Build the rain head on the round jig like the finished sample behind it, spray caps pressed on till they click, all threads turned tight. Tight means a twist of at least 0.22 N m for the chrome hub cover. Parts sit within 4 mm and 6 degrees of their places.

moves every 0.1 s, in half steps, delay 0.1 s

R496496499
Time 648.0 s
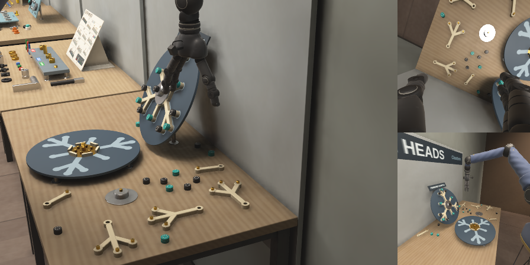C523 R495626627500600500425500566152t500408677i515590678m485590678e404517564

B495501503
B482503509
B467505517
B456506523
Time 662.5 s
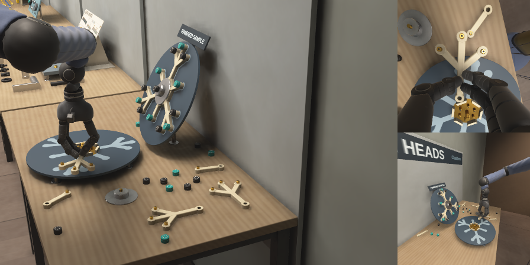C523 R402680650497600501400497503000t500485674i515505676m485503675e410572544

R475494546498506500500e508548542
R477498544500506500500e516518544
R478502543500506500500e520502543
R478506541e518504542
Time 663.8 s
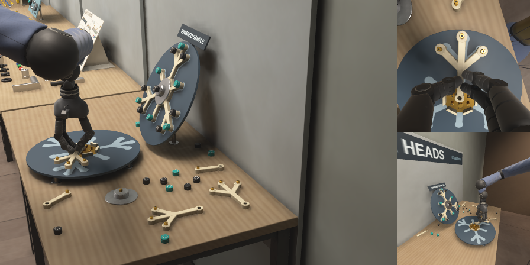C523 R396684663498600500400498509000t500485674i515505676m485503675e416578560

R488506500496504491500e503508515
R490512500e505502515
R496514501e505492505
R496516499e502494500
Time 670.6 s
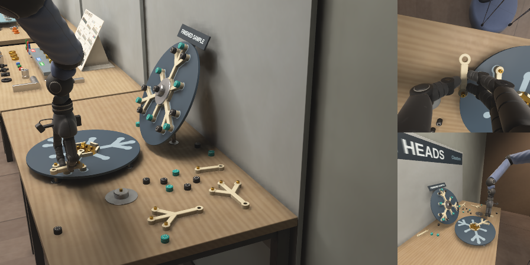C523 R402682634499600505463495593010t500483674i515515676m485516676e412543539

R530480610498582500500
R530482608500582500500e529570573
R529484605500582500500e528564579
R525490590500570498500e522556576
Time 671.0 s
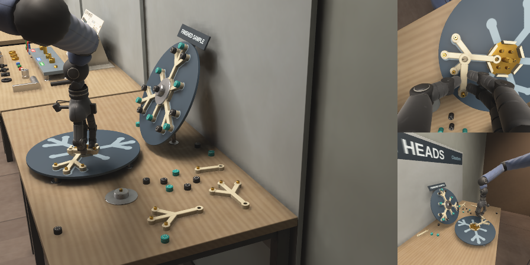C523 R410679657501600505523495597010t500483674i515515676m485516676e418559554

R519504573498556498500
R513516547500538500500
R505522525500520500500
R500518508500508498500
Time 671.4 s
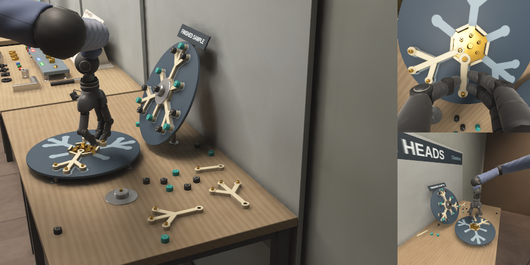C523 R414681671501600504556496583010t500483674i515515676m485516676e421568565

hold
R496500499
hold
hold
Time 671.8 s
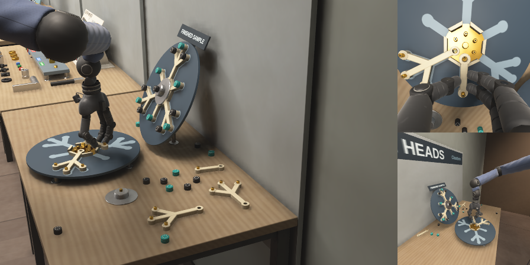C523 R414683672502600504557496582010t500483674i515515676m485516676e421569566

R498498500
R498512502502502500500
R496526501
R494528499
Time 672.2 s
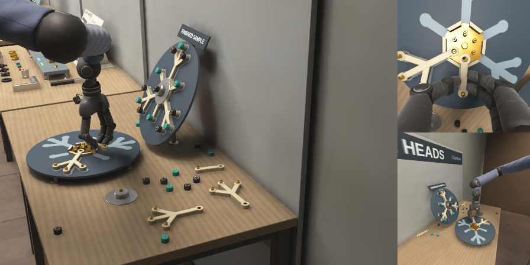C523 R414686672502600504558495581010t500483674i515515676m485516676e420570566

R496524499
R498518500502500498500
R498514500
R498508500
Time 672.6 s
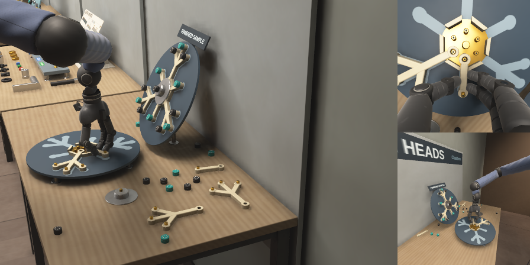C523 R414691672503600505558494581010t500483674i515515676m485516676e420572565

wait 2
R496496501t500516493i500485494m500486494
Rt500506498i500495498m500495498
R496494501t500499500i500501500m500501500
Rt500498500i500502500m500502500
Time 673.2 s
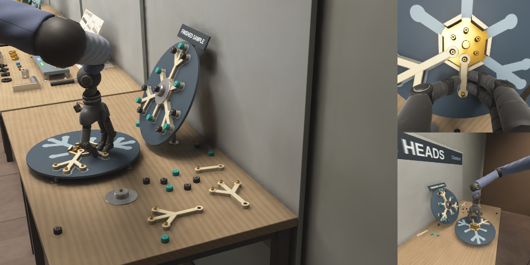C523 R414691672503600505558494581011t500482674i515516677m485516676e420572565

Rt500497500i500503500m500503500
Rt500497500i500503500m500503500
R498494500
R498488500t500500499
